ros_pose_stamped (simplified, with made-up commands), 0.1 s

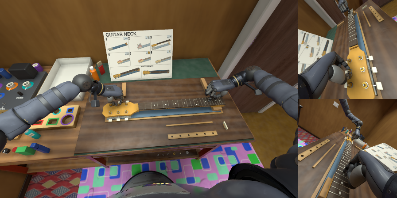R 469 -394 931, -6 34 -94, 9 94 33, 0, tips 21 44 80, 18 41 122, 6 43 75, -10 40 66, -22 39 60. L 527 92 922, 0 1 -100, -30 95 1, 1, tips 16 -35 123, 16 -58 125, 7 -44 64, -9 -41 57, -22 -41 52. Base. Head -9 54. Camera 122 -10 1492, 58 -9 -81, -16 -99 0
right_pose: {position: {x: 0.4692, y: -0.3944, z: 0.9314}, orientation: {x: -0.037, y: -0.984, z: -0.170, w: 0.039}}
right_gripper: {position: 0.0000}
right_thumb: {thumb_x: 0.0210, thumb_y: 0.0442, thumb_z: 0.0802}
right_index: {index_x: 0.0184, index_y: 0.0412, index_z: 0.1219}
right_middle: {middle_x: 0.0058, middle_y: 0.0432, middle_z: 0.0745}
right_ring: {ring_x: -0.0100, ring_y: 0.0402, ring_z: 0.0660}
right_little: {little_x: -0.0220, little_y: 0.0388, little_z: 0.0601}
left_pose: {position: {x: 0.5265, y: 0.0919, z: 0.9224}, orientation: {x: -0.151, y: 0.989, z: 0.003, w: 0.003}}
left_gripper: {position: 0.0007}
left_thumb: {thumb_x: 0.0157, thumb_y: -0.0350, thumb_z: 0.1234}
left_index: {index_x: 0.0159, index_y: -0.0575, index_z: 0.1248}
left_middle: {middle_x: 0.0066, middle_y: -0.0439, middle_z: 0.0644}
left_ring: {ring_x: -0.0095, ring_y: -0.0411, ring_z: 0.0568}
left_little: {little_x: -0.0215, little_y: -0.0409, little_z: 0.0518}
base: {forward: 0.0000, left: 0.0000, turn_left: 0.000}
head: {pan: -0.157, tilt: 0.943}

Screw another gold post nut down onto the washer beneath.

right_pose: {position: {x: 0.4686, y: -0.3963, z: 0.9276}, orientation: {x: -0.038, y: -0.984, z: -0.169, w: 0.041}}
right_gripper: {position: 0.0002}
right_thumb: {thumb_x: 0.0210, thumb_y: 0.0443, thumb_z: 0.0803}
right_index: {index_x: 0.0191, index_y: 0.0366, index_z: 0.1196}
right_middle: {middle_x: 0.0058, middle_y: 0.0431, middle_z: 0.0746}
right_ring: {ring_x: -0.0100, ring_y: 0.0402, ring_z: 0.0659}
right_little: {little_x: -0.0225, little_y: 0.0383, little_z: 0.0605}
left_pose: {position: {x: 0.5252, y: 0.0912, z: 0.9203}, orientation: {x: 0.036, y: 0.999, z: 0.004, w: -0.001}}
left_gripper: {position: 0.0000}
left_thumb: {thumb_x: 0.0163, thumb_y: -0.0444, thumb_z: 0.1201}
left_index: {index_x: 0.0180, index_y: -0.0459, index_z: 0.1206}
left_middle: {middle_x: 0.0065, middle_y: -0.0449, middle_z: 0.0631}
left_ring: {ring_x: -0.0105, ring_y: -0.0421, ring_z: 0.0561}
left_little: {little_x: -0.0213, little_y: -0.0412, little_z: 0.0509}
